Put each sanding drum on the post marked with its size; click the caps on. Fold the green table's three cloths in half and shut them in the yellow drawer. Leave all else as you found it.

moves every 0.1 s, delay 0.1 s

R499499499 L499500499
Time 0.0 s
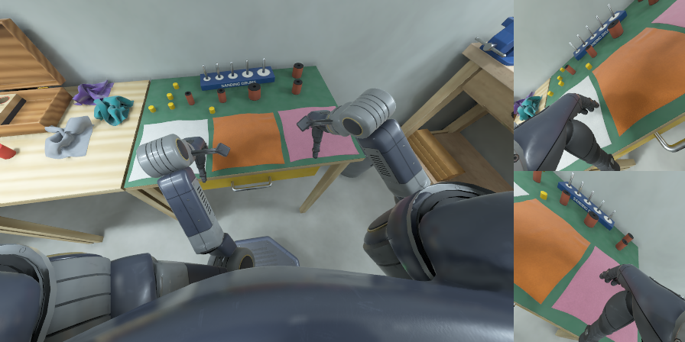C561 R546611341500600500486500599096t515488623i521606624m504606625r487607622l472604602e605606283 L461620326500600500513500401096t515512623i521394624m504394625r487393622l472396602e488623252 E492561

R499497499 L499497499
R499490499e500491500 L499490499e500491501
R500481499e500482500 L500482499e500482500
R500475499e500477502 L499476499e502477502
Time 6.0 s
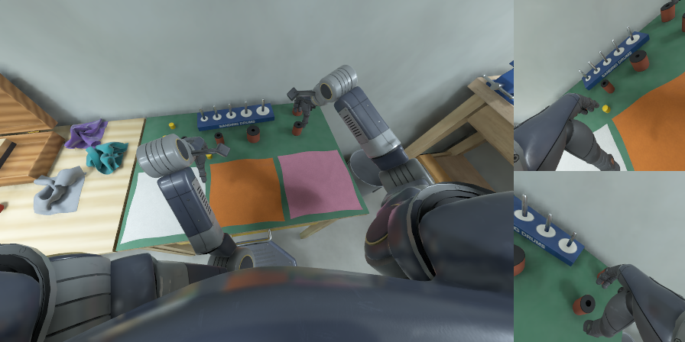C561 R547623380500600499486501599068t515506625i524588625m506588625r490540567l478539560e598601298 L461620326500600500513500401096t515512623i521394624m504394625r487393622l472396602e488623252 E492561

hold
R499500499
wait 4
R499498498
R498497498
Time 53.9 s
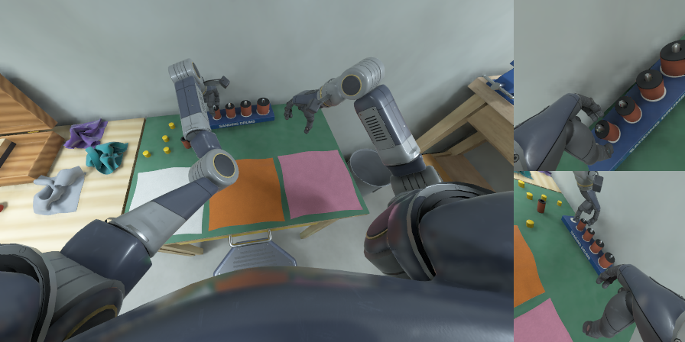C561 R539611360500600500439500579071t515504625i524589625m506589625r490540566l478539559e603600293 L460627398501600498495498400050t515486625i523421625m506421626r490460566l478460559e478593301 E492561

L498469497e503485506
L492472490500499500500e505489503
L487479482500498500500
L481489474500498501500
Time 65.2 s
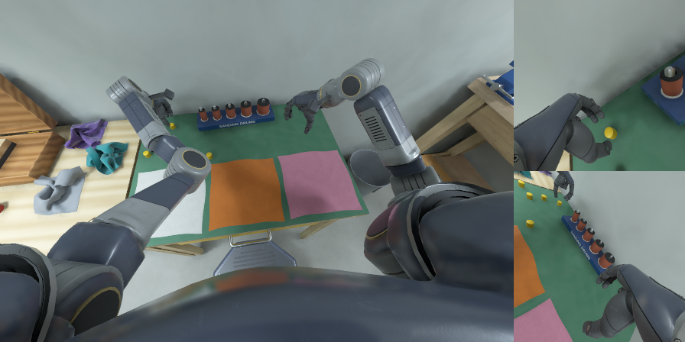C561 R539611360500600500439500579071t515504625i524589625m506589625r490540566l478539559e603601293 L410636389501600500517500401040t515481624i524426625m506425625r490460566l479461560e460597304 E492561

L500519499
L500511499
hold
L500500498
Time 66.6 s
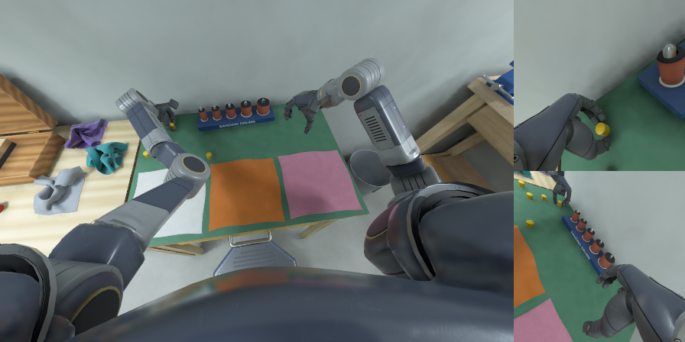C561 R539611360500600500439500579071t515504625i524589625m506589625r490540566l478539559e603601293 L410643389500600500517500401028t515474624i524432625m506431625r490460566l479461560e459600303 E492561

Lt500496500i500504500m500504500
Lt500496500i500505500m500504500
Lt500496500i500505500m500504500
Lt500498500i500503500m500504500
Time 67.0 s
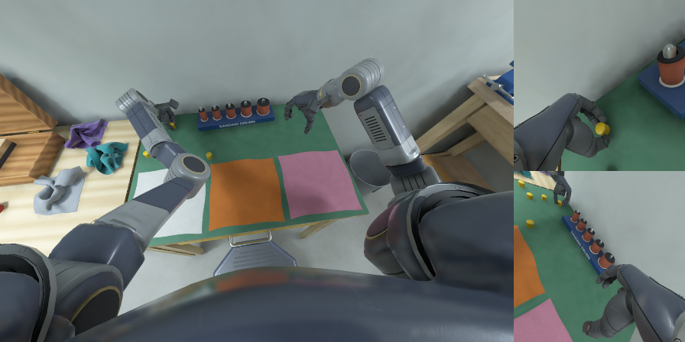C561 R539611360500600500439500579071t515504625i524589625m506589625r490540566l478539559e603601293 L410643389500600500517500401018t515470624i524437625m506436625r490460566l479461560e459600303 E492561

Lt500501500i500499500m500505500
Lt501485495i499507497m499506497r500500498l500500499
Lt503469487i497515494m499512494r500500497l500500497
Lt504466485i497516494m499512493
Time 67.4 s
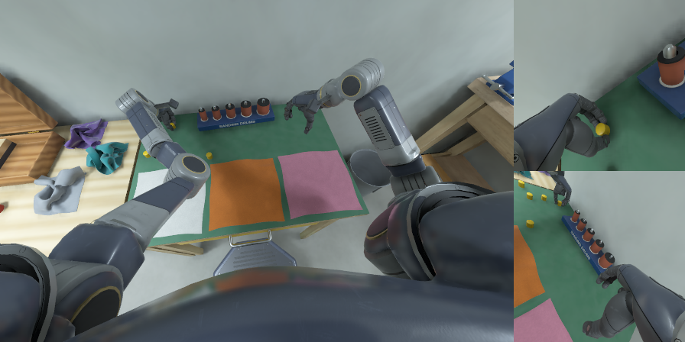C561 R539611360500600500439500579071t515504625i524589625m506589625r490540566l478539559e603601293 L410643389500600500517500401015t515469625i524438625m506440625r490459566l479461560e459600303 E492561

Lt503471488i498515495m500511495r500500497l501500497
Lt504473489i498515495r500500497
Lt503473489l501500498
Lr500500497l500500498
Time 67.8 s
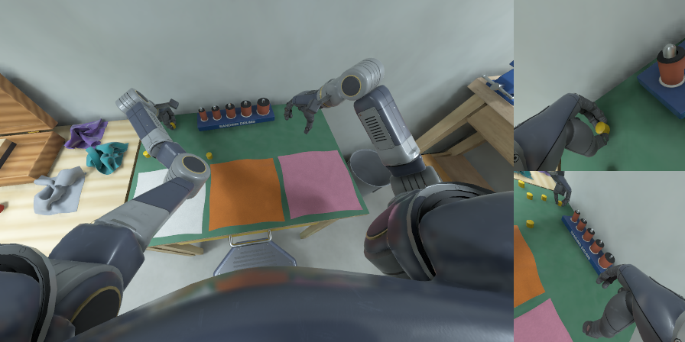C561 R539611360500600500439500579071t515504625i524589625m506589625r490540566l478539559e603601293 L410643389500600500517500401012t515466624i525439625m506440625r490460562l479461556e459600303 E492561

L500498499
L501492499r500500497l500500498
L502484500
L504475500r499499498l500499498
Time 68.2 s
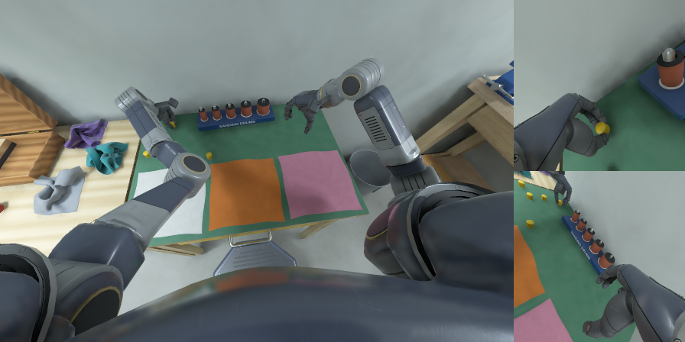C561 R539611360500600500439500579071t515504625i524589625m506589625r490540566l478539559e603601293 L411641389500600500517500401012t515466624i524439625m507440625r491460559l479460553e459600303 E492561

L505469500e506487507
L506463500
L508459500i497516494r500499499l500499499
L510461500
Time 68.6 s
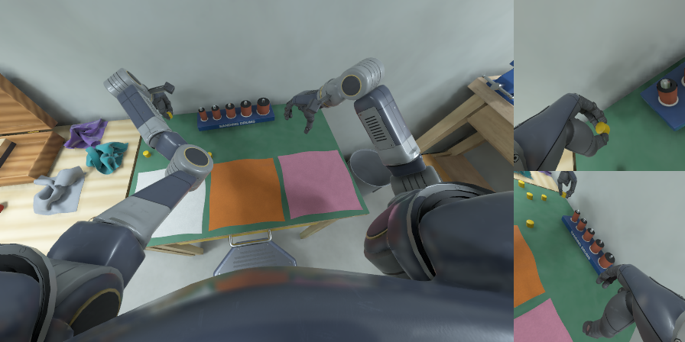C561 R539611360500600500439500579071t515504625i524589625m506589625r490540566l478539559e603601293 L413626390500600500517500401012t515466624i524439625m507440625r490459557l479459552e462595305 E492561

L515467501
L522476503500503500500t504473489r500499499
L529485504500505500500
L536492505500506500500e516495498
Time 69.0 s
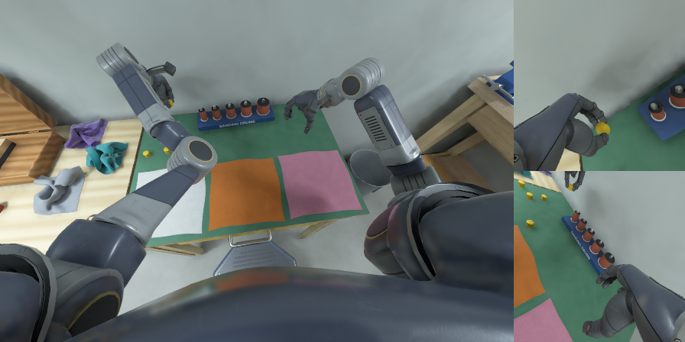C561 R539611360500600500439500579071t515504625i524589625m506589625r490540566l478539559e603601293 L421614391500600500514500401012t515466624i524439625m507440625r490458556l478459551e465590307 E492561

L540497505500507500500e518496497
L542499505500507499500
L539501505500507499500
L529506504500505500500
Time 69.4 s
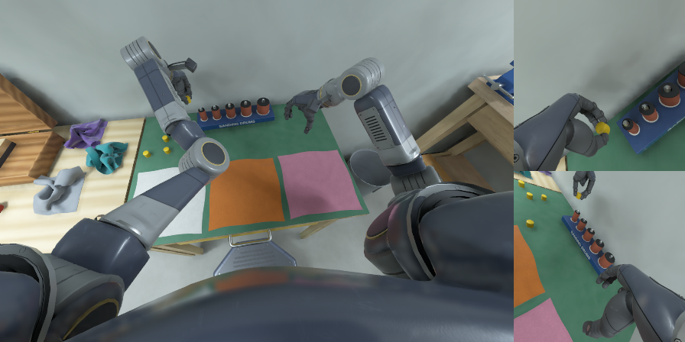C561 R539611360500600500439500579071t515504625i524589625m506589625r490540566l478539559e602600293 L439612394500600500504500400012t515467624i524439625m507440625r490458556l478459551e473589305 E492561

L517512502500503500500
L507514500
L502513499
L499507499
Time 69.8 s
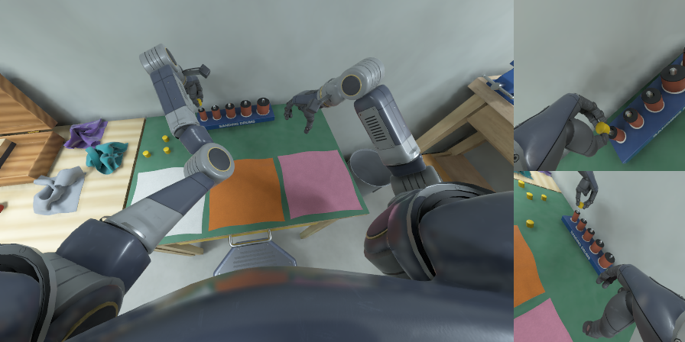C561 R539611360500600500439500579071t515504625i524589625m506589625r490540566l478539559e603600293 L446617395500600500500500400012t515467624i524439625m507440625r490458556l478459551e475591303 E492561

hold
L499500498
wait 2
L499499499501500500500
L499500499
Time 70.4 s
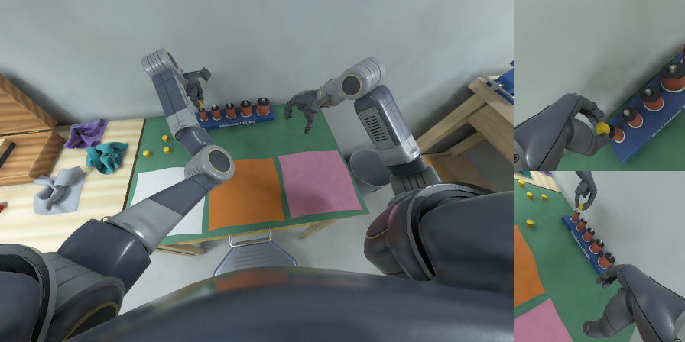C561 R539611360500600500439500579071t515504625i524589625m506589625r490540566l478539559e603600293 L446619395500600500500500400012t515467624i524439625m507440625r490458556l478459551e475592303 E492561

L499501498502500499500
L499501498503500498500
L498501498503500498500
L499502498502500499500
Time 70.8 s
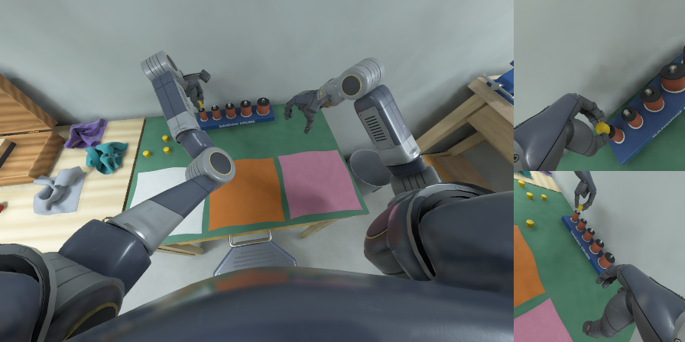C561 R539611360500600500439500579071t515504625i524589625m506589625r490540566l478539559e603600293 L446619395502600503500503400012t515467624i524439625m507440625r490458556l478459551e476593302 E492561

L499504498
L499504498501500500500
L499504499
L500505499
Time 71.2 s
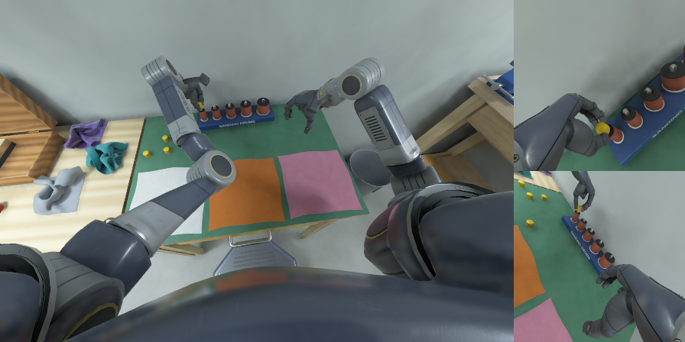C561 R539611360500600500439500579071t515504625i524589625m506589625r490540566l478539559e603600293 L446621394502600505500505400012t515467624i524439625m507440625r490458556l478459551e476595301 E492561

L500505499
L500503499
L499502499
hold
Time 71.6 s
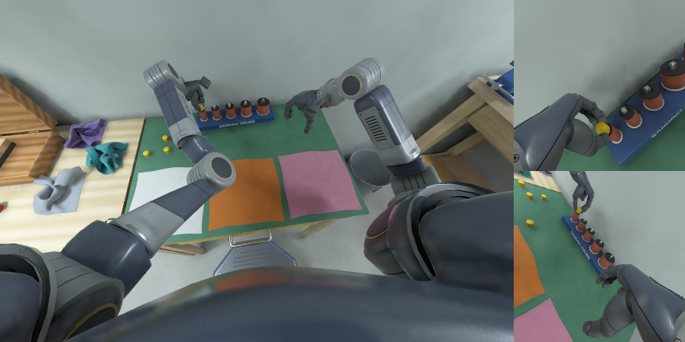C561 R539611360500600500439500579071t515504625i524589625m506589625r490540566l478539559e603600293 L446623395503600505500505400012t515467624i524439625m507440625r490458556l478459551e476596300 E492561

L499502498t505471488i496517493m499512494r500499500
Lt506468485i496519492m499514493
Lt506465482i496521490m499516491
Lt506463481i497523490m499516491
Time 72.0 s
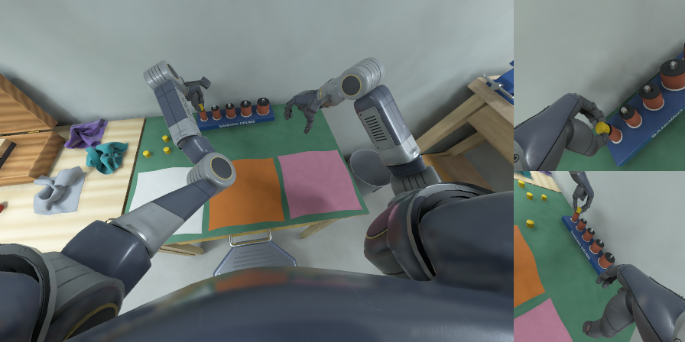C561 R539611360500600500439500579071t515504625i524589625m506589625r490540566l478539559e602600293 L446623395503600506500506400012t516466624i523438625m507440624r490457556l478459551e476596300 E492561

Lt505463481
hold
L500503499
hold
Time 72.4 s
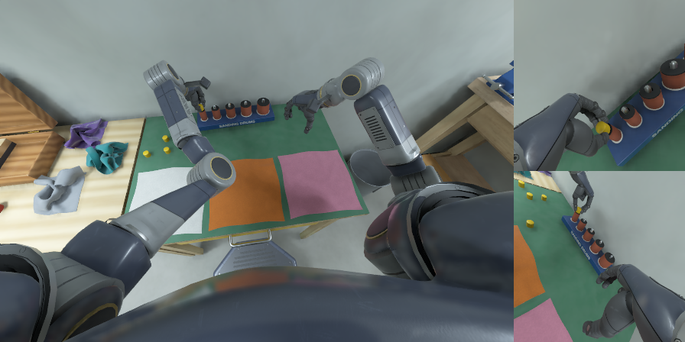C561 R539611360500600500439500579071t515504625i524589625m506589625r490540566l478539559e603600294 L446623395502600506500506400011t516466624i528440625m508440624r490457556l478459551e476596300 E492561

L500504499
L500505499
hold
hold
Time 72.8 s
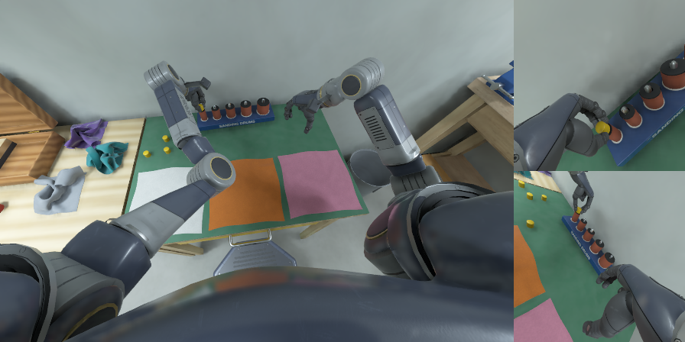C561 R539611360500600500439500579071t515504625i524589625m506589625r490540566l478539559e602601294 L446623395502600506500506400010t516466624i528441625m507440624r490457556l478459551e476596301 E492561

L500504499
L500502499
L500501498
L500499498
L500498499
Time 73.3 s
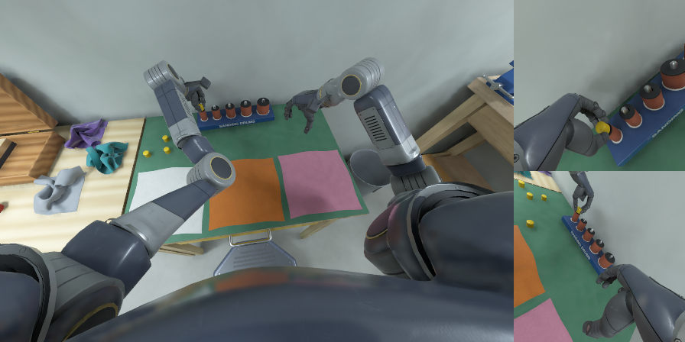C561 R539611360500600500439500579071t515504625i524589625m506589625r490540566l478539559e602600294 L446623395502600506500506400010t516466624i528441625m507440624r490457556l478459551e476596301 E492561

L500497499
hold
Lt507464481i492521490m498518491
hold
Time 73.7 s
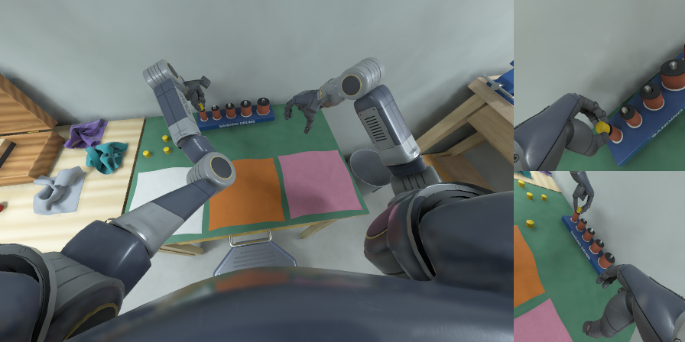C561 R539611360500600500439500579071t515504625i524589625m506589625r490540566l478539559e603600293 L446623394502600505500505400010t516465624i528441625m507439624r490457556l478459551e476596300 E492561

hold
L500498499
L501496499
L501493499
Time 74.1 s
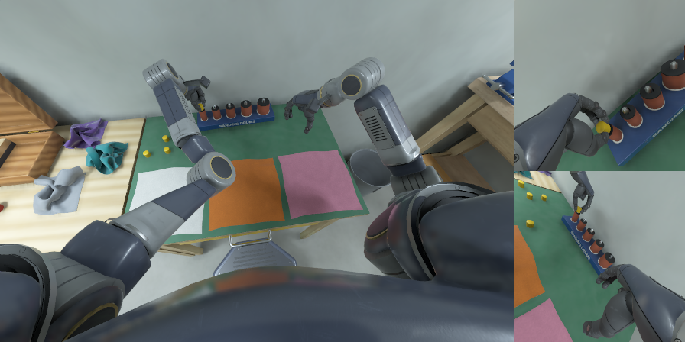C561 R539611360500600500439500579071t515504625i524589625m506589625r490540566l478539559e603600293 L446622394502600505500505400010t517466624i529441625m509439625r490457556l478459551e476596300 E492561

L501492499i490522489
L501493499
L499495498e501494503
hold
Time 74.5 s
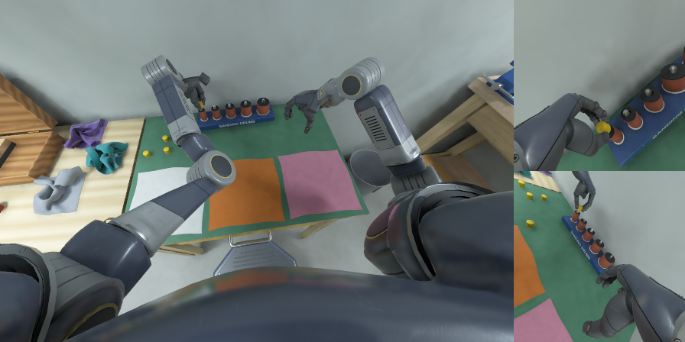C561 R539611360500600500439500579071t515504625i524589625m506589625r490540566l478539559e603600293 L446620395502600505500505400010t517466624i529441625m509440625r490457556l478459551e476595301 E492561

L499499499
hold
hold
hold
L499500498500500501500t507464481i490523489m496518490
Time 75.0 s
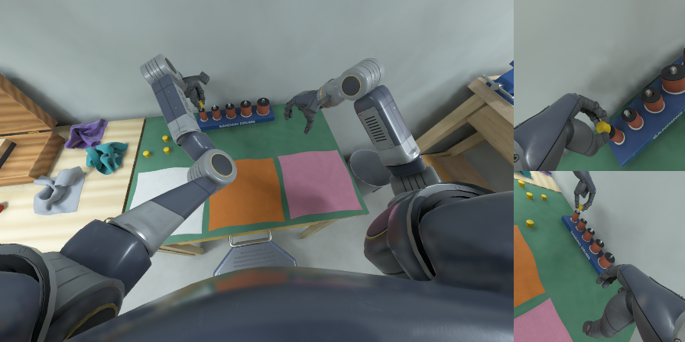C561 R539611360500600500439500579071t515504625i524589625m506589625r490540566l478539559e603601293 L446620394502600505500505400010t517466624i529441625m509439625r490457556l478459551e477594301 E492561

hold
L499501499501500502500
L499501499501500503500
L499501498501500503500t498463481i494525488m497512492
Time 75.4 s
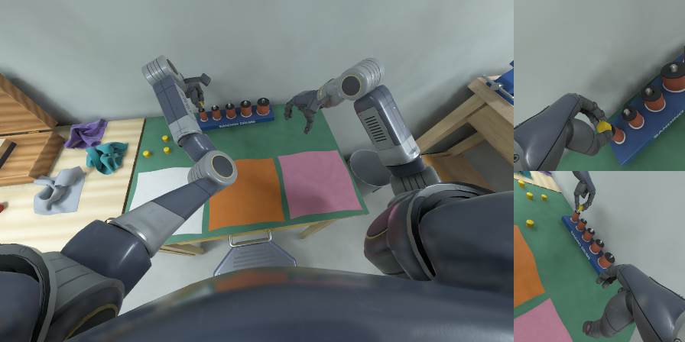C561 R539611360500600500439500579071t515504625i524589625m506589625r490540566l478539559e603601293 L446620394500600506499506400009t527466623i525439625m508444623r490457556l478459551e477595301 E492561

L498501499t493464482m497508495
L499503499500500501500t489466483m498504498
L499504499t488468484
L499505498t485475489i500523490m501500500r499500499l500499499
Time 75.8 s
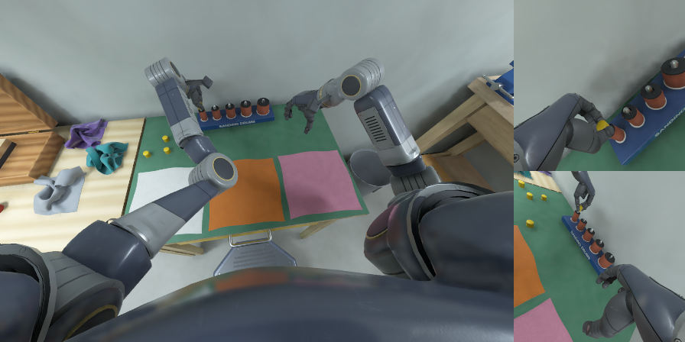C561 R539611360500600500439500579071t515504625i524589625m506589625r490540566l478539559e603601293 L446621394497600506499506400004t530462622i520437625m505449621r490457556l478459551e477596300 E492561

L499505498t483480492i500521492m501498501
L500505499t483479491
L500504499m500504498
L499505498t493473488m500509495
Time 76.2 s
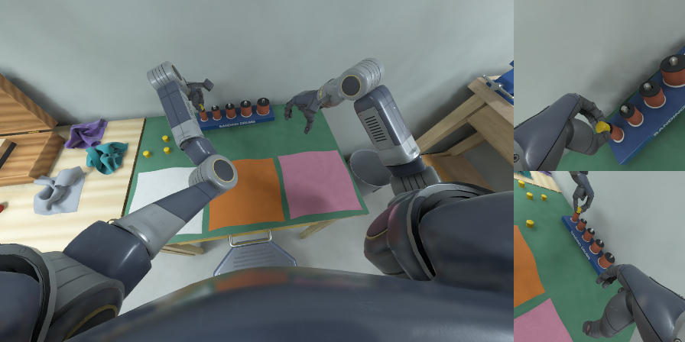C561 R539611360500600500439500579071t515504625i524589625m506589625r490540566l478539559e602601293 L446623394497600506499506400012t517466624i523438626m506441624r489457555l478458550e477597299 E492561

L497507499t499469486i497522491m500514493
L496508499t504466483i497523489m499517491
L496508498t508465482i498522490
Lt509464482
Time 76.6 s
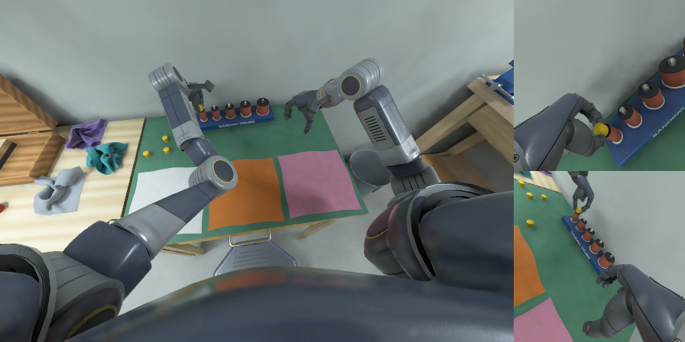C561 R539611360499600500439500579071t515504625i524589625m506589625r490540566l478539559e602601294 L446624395498600507499507400011t508466623i518440625m505440624r489457555l478458550e476597299 E492561

L495507497t510464482
hold
hold
Lt509466483i496524489m501512494
